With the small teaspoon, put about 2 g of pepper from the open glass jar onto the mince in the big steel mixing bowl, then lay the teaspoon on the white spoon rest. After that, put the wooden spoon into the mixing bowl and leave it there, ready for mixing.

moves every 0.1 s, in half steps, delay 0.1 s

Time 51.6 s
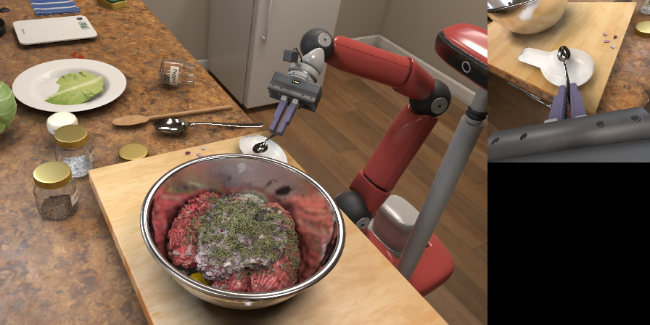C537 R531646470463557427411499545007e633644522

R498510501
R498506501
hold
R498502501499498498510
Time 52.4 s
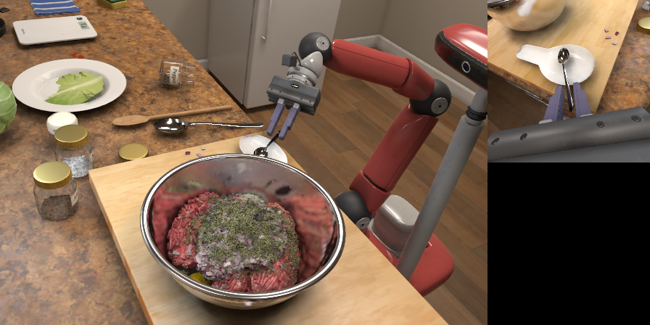C537 R531648471464557427410500544017e633644522

hold
R501492506
R503480512
R502470521500502500500
R494466527500506500510
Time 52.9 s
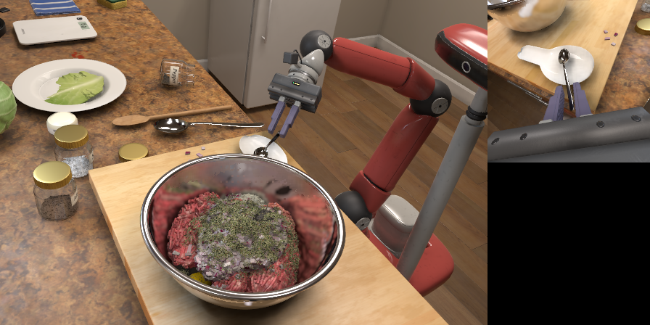C537 R531646472463557427410499544017e633644522

R474468542500518500500
R454472555500532500514
R438474568499542498500
R430474576500546500511
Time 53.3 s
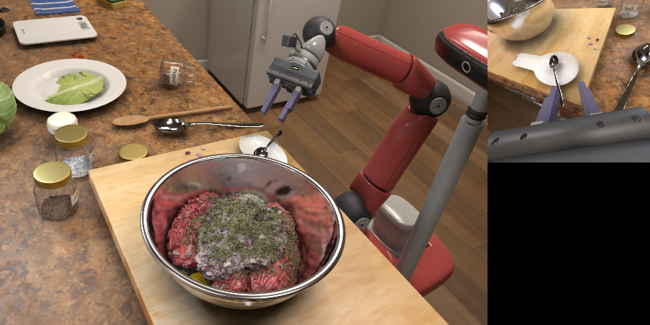C537 R527639480454557432417499555039e632643519

R426474580500548500500
R426476582502550499510
R428480581504548498500
R432486579506544498508
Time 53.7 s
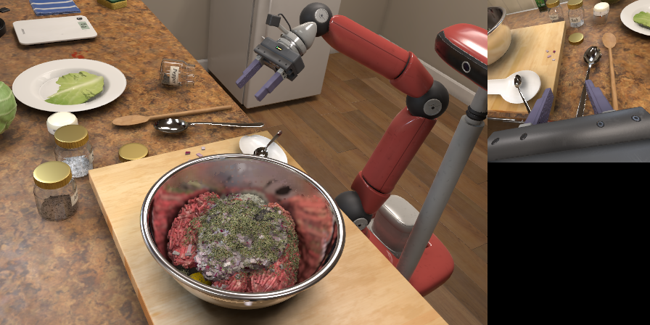C537 R513634496435558451439500580061e627640513

R439494576507540495500
R445498574508536494507
R447502573510534493500
R449506574510532493507
